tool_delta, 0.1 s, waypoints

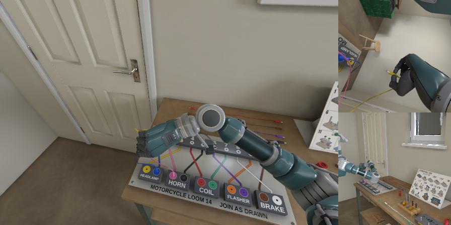R -87 385 265, -73 53 43, -55 -8 -83, 0, tips 18 35 106, 19 54 108, 6 45 63, -10 43 56, -22 41 51. Base. Camera 1432, 0 69 72, 100 0 0

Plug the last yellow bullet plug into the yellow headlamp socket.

R533510521483495480500t501506497i501495497m500500500r500499500l500500500 B500501500
